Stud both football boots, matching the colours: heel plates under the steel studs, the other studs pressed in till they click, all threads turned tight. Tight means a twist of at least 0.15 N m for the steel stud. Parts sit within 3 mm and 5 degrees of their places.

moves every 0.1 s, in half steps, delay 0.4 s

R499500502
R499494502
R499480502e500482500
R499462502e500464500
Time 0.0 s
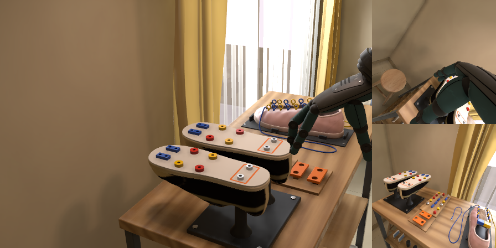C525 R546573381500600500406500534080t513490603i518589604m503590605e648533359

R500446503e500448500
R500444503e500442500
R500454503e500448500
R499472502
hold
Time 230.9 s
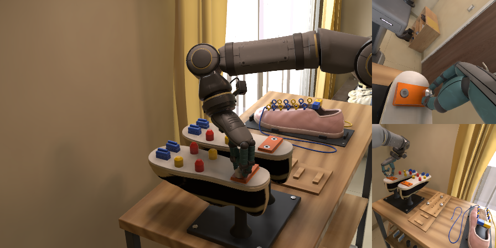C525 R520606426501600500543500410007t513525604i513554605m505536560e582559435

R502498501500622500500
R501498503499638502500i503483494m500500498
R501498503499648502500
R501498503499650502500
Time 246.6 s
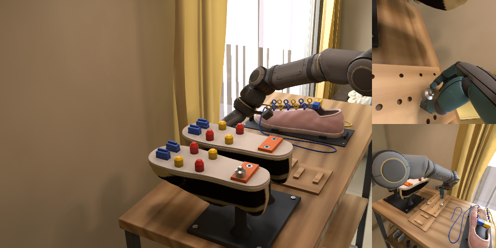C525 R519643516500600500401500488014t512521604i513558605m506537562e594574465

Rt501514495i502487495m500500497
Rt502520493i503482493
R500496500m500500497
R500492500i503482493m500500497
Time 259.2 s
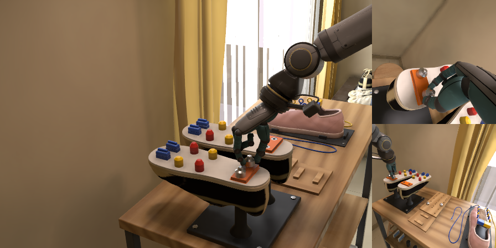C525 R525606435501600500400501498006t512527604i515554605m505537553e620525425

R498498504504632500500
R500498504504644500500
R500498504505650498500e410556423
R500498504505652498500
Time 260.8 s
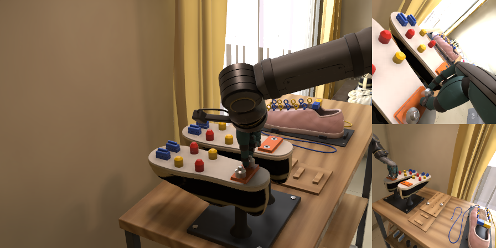C525 R525606436500600500530500595012t515522605i515556606m505537553e594543401

R501500498497358501500t499501500m500500505
R502500501499374502500
R501498503501390503500
R500496504501402503500m500500501e518494555
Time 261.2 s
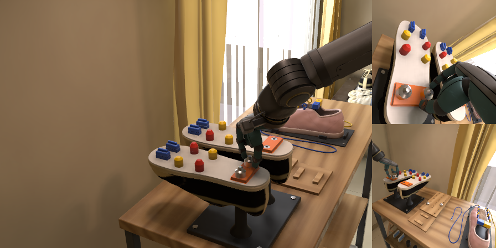C525 R525606436501600500450500587018t513518604i514559606m505537557e611530407

R497496505501406503500m500500501
R497496505499406502500e497506562
R498496504499402502500
R496496503497388501500
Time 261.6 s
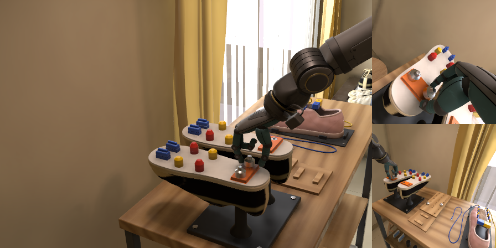C525 R526606435501600500407501536017t513519604i513560606m505537561e620525417

R497496501497370501500
R496496500496356503500
R497496501496348503500
R499498502497346501500
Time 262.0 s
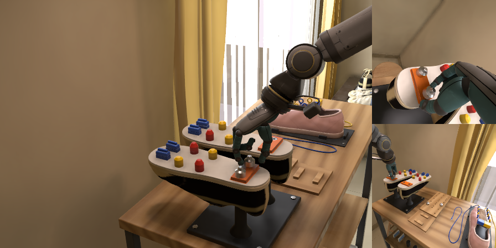C525 R526606435501600501401502486017t513519604i513560606m505537562e620525425

R501500503497344501500t500501500i500497500
R503500504498346499500t500505500i500494500
R503502504498350499500i500494500
R503500504499384497500i500494500
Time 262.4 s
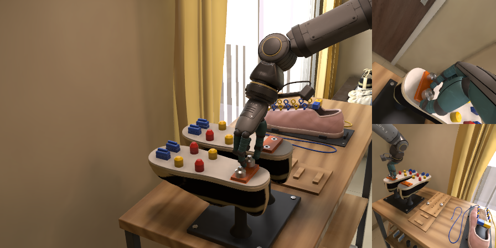C525 R525605435500600501438501422017t513519604i513560606m505537562e612531437

Rt499504500i500493500
R503500504501470498500t500502500i501496499
Rt500508498i502489496m500500498
Rt501515495i503483493m500500497
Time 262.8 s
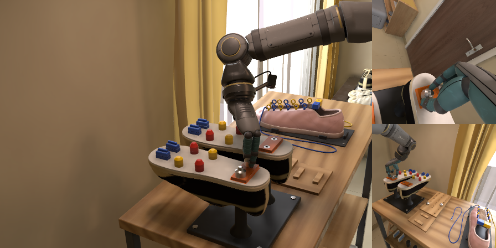C525 R525606435500600500516500401011t513522604i513555606m505537562e596545445

Rt501518494i503480492
R501498503500506500500t502518494i504480492m500500497
R501498503500520500500m500500497
R501498503499540502500
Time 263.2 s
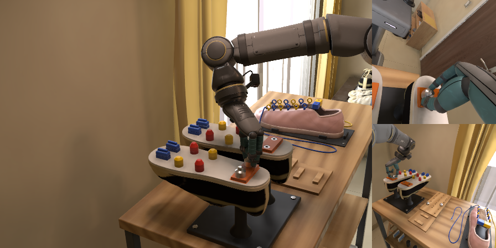C525 R525606435500600500536500407008t513524604i513553606m505537561e589553444

R504498502500566500500m500500497
R505498503500592500500
R504498502500618500500t507518494i497481492m500500498
R504498502500636500500m500500498
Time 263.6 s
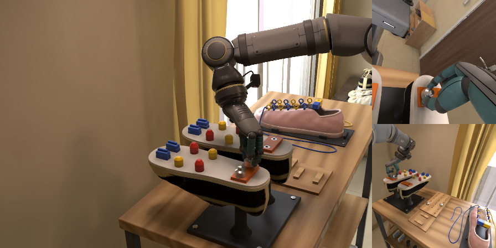C525 R525606435500600500532500405007t511525604i518552606m505537558e589553444

R503498504500648500500t510518494m500500498
R503498504500654500500
R504498505500656500500t512519493i497481492m500501498
R505498503500650500500
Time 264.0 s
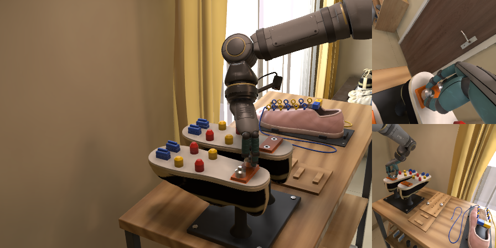C525 R525606435500600500485500401006t509525604i520551605m506537555e598543445

R505498503499634502500
R506498501501618503500t512517494i493480491e541474427
R505498498501606503500
R504498497501600503500e515490438
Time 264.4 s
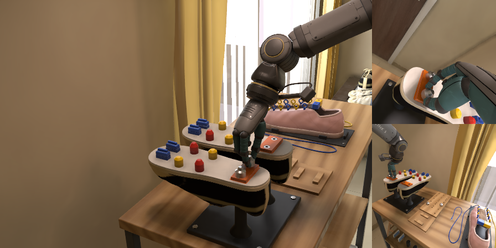C525 R525606435501600501418501442005t510526604i522550605m506538553e613530436

R503498499499598502500t510517494i498479491
R503498499499600502500
R503498499501612503500t503516494i502480492e479508446
R503498499503628504500
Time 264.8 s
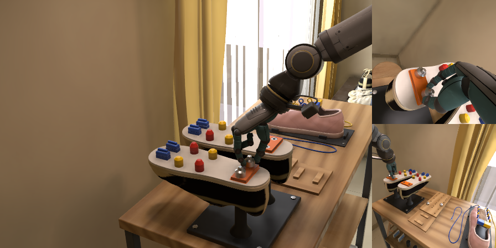C525 R525606435502600501400502502007t514526604i517553606m506538552e620525425

R500498500503642504500t498514495i503481493
R500496500503650504500
R500496500503652504500t497514495i504480492
R500498500504654502500
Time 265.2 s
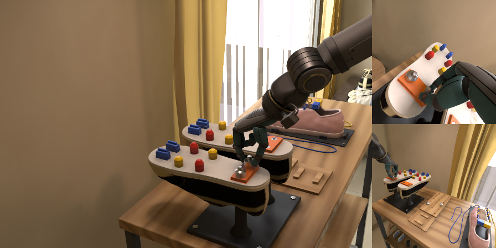C525 R525606436502600499416502554006t521527604i513554606m506538552e619525418

R500498500502654501500t497516495
R500498500502650501500t498514496i501484494
R500498500499618502500t501506498i499494498
R502500501500572500500t503500500i499501500
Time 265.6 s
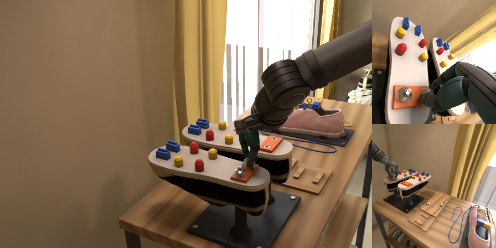C525 R525606436501600500479501598007t520525604i514552605m506538552e609531407

R502498501499498502500t503499500i500501500
R501498503500430500500t503499500i500501500
R501498503499380502500t502498500i500502500
R502498501500356500500t500496500i500505500m500500501
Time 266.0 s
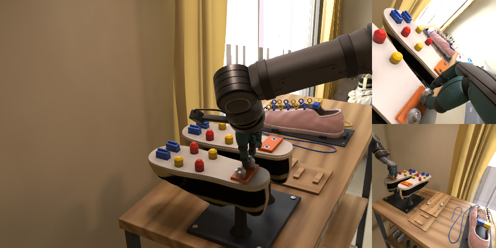C525 R525606435500600500551500586009t516524604i514553606m506538552e592544403

R503500499500348500500t497496500m500499505
R503500499500346500500t495497500i499503500m500499507
R502500496500348500500t495499500m500499507
R503500499498352499500t496500500m500500505
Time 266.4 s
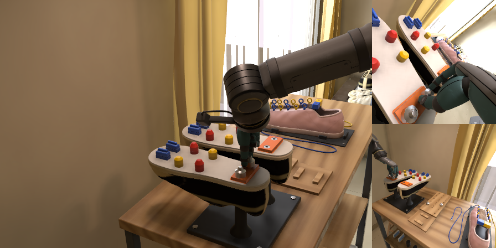C525 R525606436500600500520500598012t520522604i514555606m506538552e596541403

R501500498500366500500m500500504
R501498503499382502500m500500502
R500496504499398502500t499500500e525492552
R499496506499404502500
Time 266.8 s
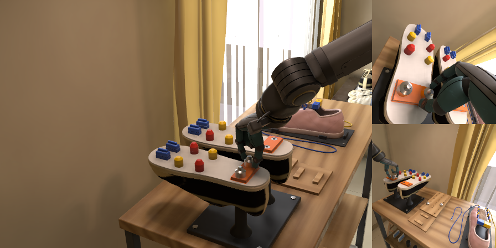C525 R525606435501600500442501581016t515519604i513559606m506537559e613528410

R499496506501406503500e501502557
R498496504499404502500m500500501
R498496504499396502500
R496496503497380501500
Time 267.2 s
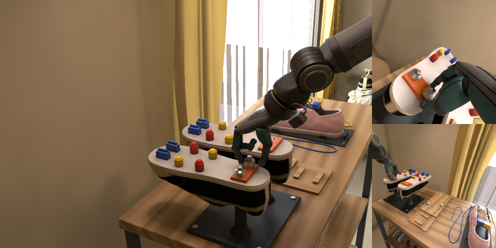C525 R526606435502600500405502530016t513519604i513560606m506537562e620525419

R497498501496364503500
R497498501496352503500
R499498502496346503500
R500498504497344501500
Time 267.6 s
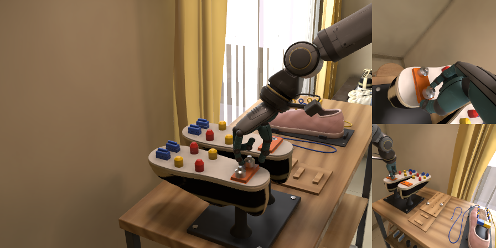C525 R526606435502600501402502478016t513519604i513560606m506537562e620525427

R500500504497346501500t500504500i500494499
R503502504500346500500t500505500
R503502504500364500500i500494500
R503500504500408500500t500504500i500496500
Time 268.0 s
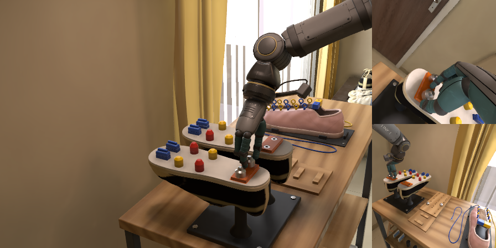C525 R525606435500600501446501416016t513519604i513560606m506537563e610532439

Rt500501500i500498500
Rt500508498i501491497m500500498
R504498502501496498500t501515495i503484494m500500497
Rt501517494i503482493
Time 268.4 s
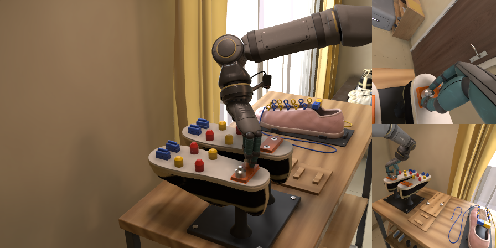C525 R525606435499600500523500403010t513523604i513555606m506537563e594547446

Ri503483494m500500497
Rt500510498i501490497m500500497
R501498503500512500500t500507499i501492498
R501498503499526502500t500507498m500500497
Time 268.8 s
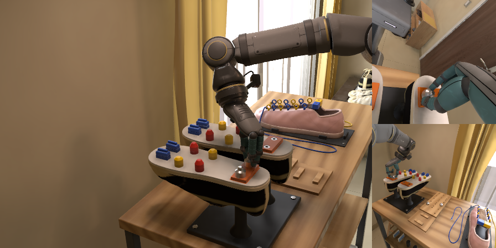C525 R525606435500600500536500407007t513525604i513553605m506537561e590552445

R501500503499552502500
R501498503499576502500
R502498501500604500500t501508498m500500498
R501498503500626500500t502509498i502489497m500500498
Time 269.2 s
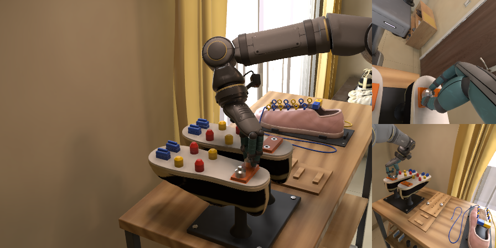C525 R525606435500600500533500406008t513525604i513554605m506537558e590552445

R501498503500642500500t502512497i502487496m500500498
R501498503500650500500t502514496i502485495m500501498
R501500503500652500500t502516495i502484494
R503500504500652500500t502517494i503482493
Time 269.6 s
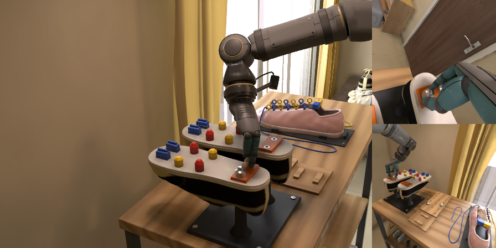C525 R525606435500600500493500400008t512525604i513554605m506537555e597545446

R503500504499638502500t502518494
R503500504501622503500
R503500504501608503500t503516495e529482432
R503498504502600501500
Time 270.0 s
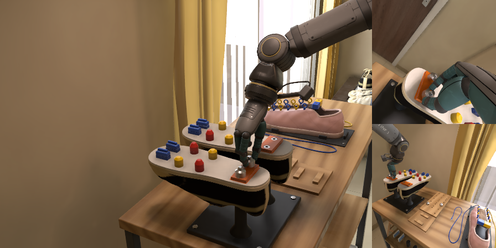C525 R525606435501600500424501435008t512525604i513553605m506538553e611531438

R501498503500596500500e505496439
R501498503500594500500
R501500503500602500500
R501498503502618501500
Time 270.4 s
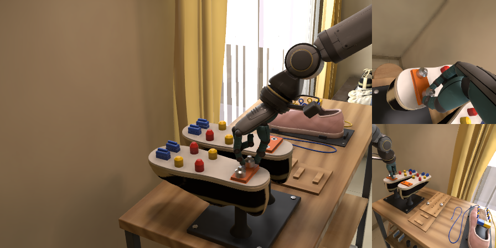C525 R525606435501600500400501497007t513527604i513555605m506538553e620525427

R500498504504634500500
R502498505506646501500
R502498505505650498500t500515495
R503498504505652498500i503480493
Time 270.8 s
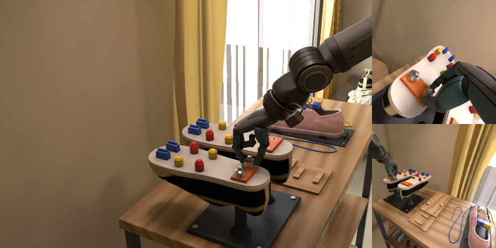C525 R525606435501600498412502547007t514527604i512555605m506538553e620525418

R503498504503652499500
R504498502503652499500t499518494i503482493
R503500499501634498500t500511497i502490497
R503500499501596498500t500502500i500499500
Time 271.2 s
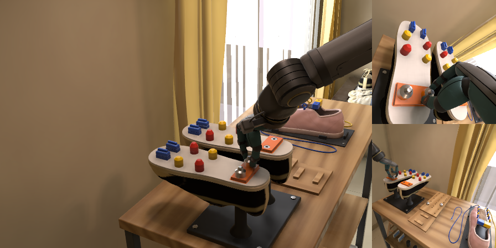C525 R525606435500600499470501595008t515525604i513553605m506538553e611529410

R503500499501534498500t501500500i500501500
R503498499500460500500t501499500i500502500
R502498501500400500500t501499500i500502500
R502498501500364500500t501498500i500503500
